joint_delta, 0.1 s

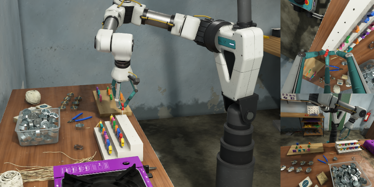R joints 115 34 -112 104 -83 95 -107, 472 -165 125, -6 -34 -94, 99 -12 -3, 5, tips 0 -13 199, 6 3 198, -6 4 199. Torso joints 258. Base. Camera 894 1190 647, -33 -89 -31, -94 35 0

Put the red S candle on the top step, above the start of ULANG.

R499500500500499500501495t500514495i497491498m503491498 B500500500
